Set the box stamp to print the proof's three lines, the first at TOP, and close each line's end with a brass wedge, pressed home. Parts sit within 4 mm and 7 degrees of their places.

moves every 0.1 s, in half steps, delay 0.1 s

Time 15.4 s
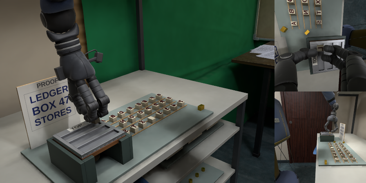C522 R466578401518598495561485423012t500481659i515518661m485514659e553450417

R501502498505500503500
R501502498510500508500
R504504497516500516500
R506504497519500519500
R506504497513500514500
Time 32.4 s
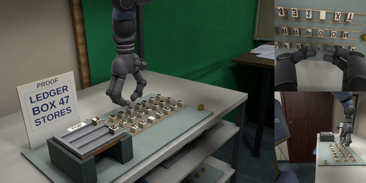C522 R489594456499600499429499430020t500478658i515521660m485520660e593473447

hold
hold
hold
hold
R500508500t500501500i500499500m500499500e495504502
R500518500t500503499i500497499m500498499
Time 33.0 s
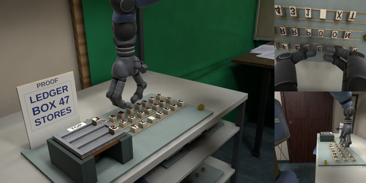C522 R489594456499600500429499429020t500478658i515521660m485520660e593473447

R500518500t500501500i500499500m500499500
R501512498t500503499i500498499m500498499
Rt500499500i500500501m500501500
Rt500500501i500499500m500500501
hold
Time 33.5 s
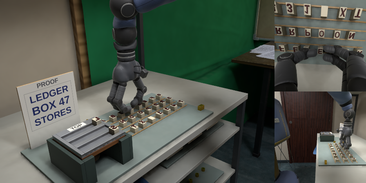C522 R489598457499600500429499429017t500480658i515519660m485519659e592475447

hold
R499498497t500504500i500496500m500496500
R497498496t500505500i500495500m500495500
Rt500505500i500495500m500495500
Rt500504500i500495500m500495500
Rt500499499i500499499m500499499
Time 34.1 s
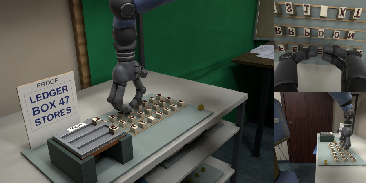C522 R488598457499600500429499429009t500484659i515515660m485515660e592475447

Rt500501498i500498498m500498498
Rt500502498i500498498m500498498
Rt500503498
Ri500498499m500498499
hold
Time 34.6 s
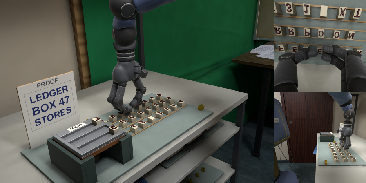C522 R489598457499600500429499429009t500483659i515514660m485514660e592475447

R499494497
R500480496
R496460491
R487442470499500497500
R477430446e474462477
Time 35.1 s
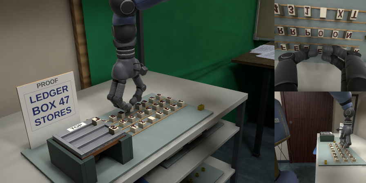C522 R488595456499600500429499429009t500483658i515514660m485514660e593473447

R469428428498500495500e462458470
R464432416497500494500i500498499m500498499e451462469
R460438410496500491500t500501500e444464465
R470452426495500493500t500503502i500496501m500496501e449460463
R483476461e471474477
